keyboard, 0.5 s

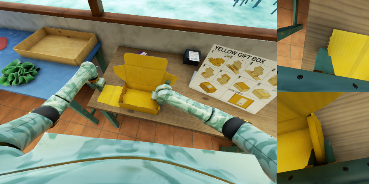R 139 598 309, 8 93 35, 97 0 -22, 9. L -272 608 390, 0 100 1, 98 0 -22, 0. Base. Head 6 59. Camera 620, 0 85 52, 100 0 0

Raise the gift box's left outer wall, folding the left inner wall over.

R> x1 L> d9 r39 s3 k3 l13
